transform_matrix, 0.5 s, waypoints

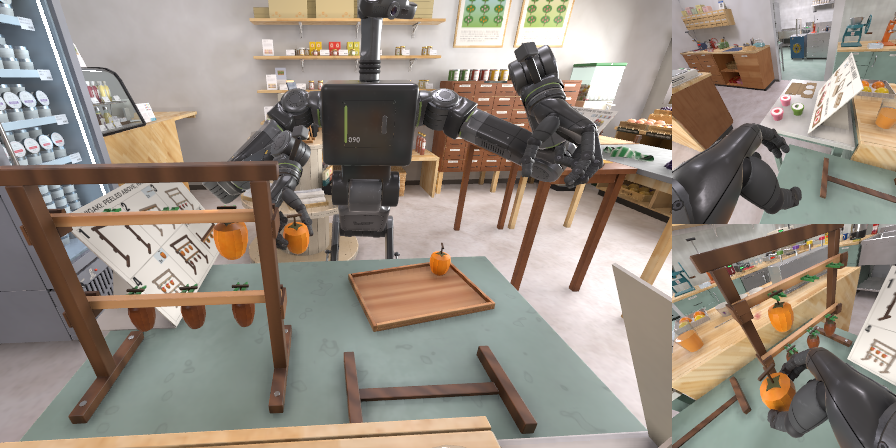R 526 -146 208, 49 55 -68, 67 -74 -11, 43, tips 15 16 124, 23 75 125, 6 74 125, -11 43 56, -22 42 51. L 521 304 341, 36 -35 -86, -71 -71 0, 51, tips 15 -14 125, 24 -80 125, 6 -80 126, -10 -40 66, -21 -39 59. Base. Camera 1063 -20 491, -90 -7 -43, -8 100 -1
right matrix: 0.560 0.667 0.492 0.526 0.398 -0.737 0.546 -0.146 0.726 -0.110 -0.678 0.208; gripper: 0.043; thumb: 0.015 0.016 0.124; index: 0.023 0.075 0.125; middle: 0.006 0.074 0.125; ring: -0.011 0.043 0.056; little: -0.022 0.042 0.051
left matrix: 0.609 -0.708 0.358 0.521 -0.612 -0.707 -0.354 0.304 0.504 -0.003 -0.864 0.341; gripper: 0.051; thumb: 0.015 -0.014 0.125; index: 0.024 -0.080 0.125; middle: 0.006 -0.080 0.126; ring: -0.010 -0.040 0.066; little: -0.021 -0.039 0.059
base: 0.000 0.000 0.000

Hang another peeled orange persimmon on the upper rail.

right matrix: 0.467 0.509 0.723 0.589 0.290 -0.861 0.418 -0.315 0.836 0.014 -0.549 0.270; gripper: 0.028; thumb: 0.015 0.030 0.122; index: 0.023 0.069 0.124; middle: 0.006 0.067 0.123; ring: -0.010 0.043 0.056
left matrix: 0.610 -0.707 0.358 0.521 -0.612 -0.707 -0.355 0.303 0.504 -0.003 -0.864 0.342
